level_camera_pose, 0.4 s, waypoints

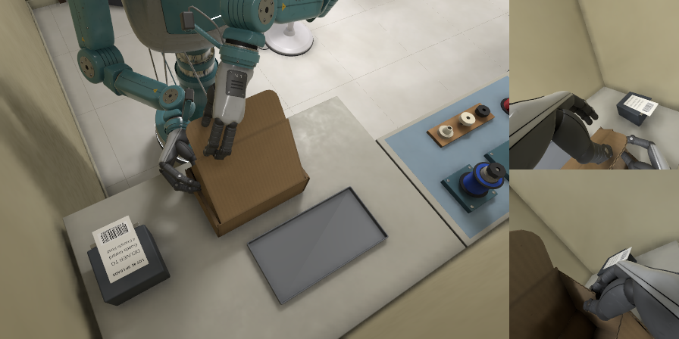R -80 639 297, 71 8 -70, -70 0 -71, 0, tips 15 39 124, 21 51 125, 5 52 124. L -50 502 329, -35 93 -11, -19 5 98, 51, tips 16 -14 124, 21 -80 125, 4 -80 125. Base. Camera 742, 6 88 46, 100 -7 0
R480660324571508430430500429000t500500500i500500500m500500500 L487625332465593489481505598051t500500500i500500500m500500500 B500500500

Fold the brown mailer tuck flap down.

R480660324571508430430500428000t503531484i498484492m500492495 L486635335471593478483518597052t498500500
